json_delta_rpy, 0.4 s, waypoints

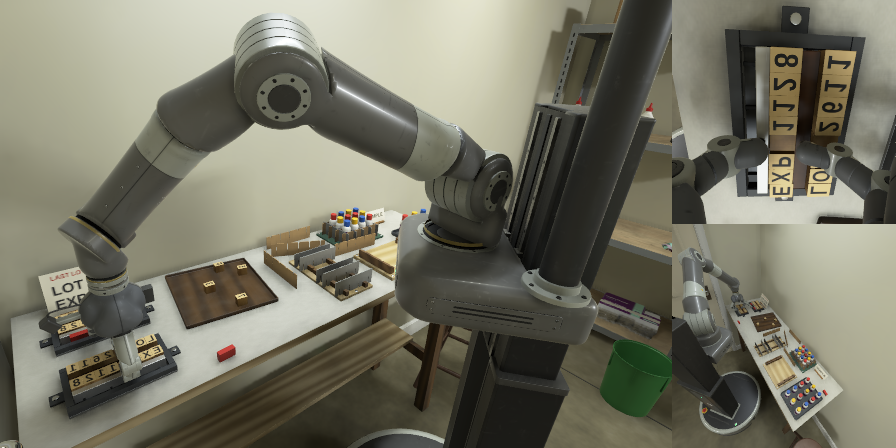R 651 200 31, 5 -4 -100, 77 -64 6, 25, tips 0 -27 158, 30 114 166, 0 21 161, -30 116 163. Base. Camera 186 667 571, 15 -91 -39, -98 -18 6

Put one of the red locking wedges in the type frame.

{"arm": {"position": {"x": -3.3, "y": -1.7, "z": 7.0}, "rotation": {"roll": 0.0, "pitch": 0.0, "yaw": -1.5}, "thumb": {"thumb_x": 0.0, "thumb_y": 1.4, "thumb_z": -0.3}, "index": {"index_x": 0.0, "index_y": 7.0, "index_z": -6.0}, "middle": {"middle_x": 0.0, "middle_y": 1.2, "middle_z": -1.0}, "ring": {"ring_x": 0.0, "ring_y": 7.8, "ring_z": -5.6}}, "base": {"forward": 0.2, "left": 0.0, "turn_left": 0.0}}
